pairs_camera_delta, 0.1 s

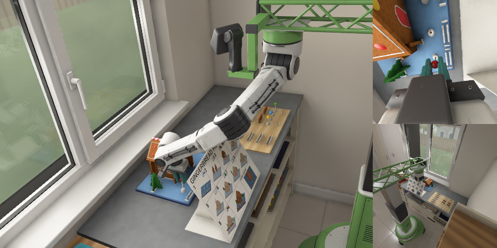R -21 242 1480, 20 73 65, 89 15 -44, 18. Base. Camera 1052, -11 -85 -52

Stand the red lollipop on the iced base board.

position x=+0 y=+2 z=+1 grip=-18 | base forward=+0 left=+0 turn_left=+0.0
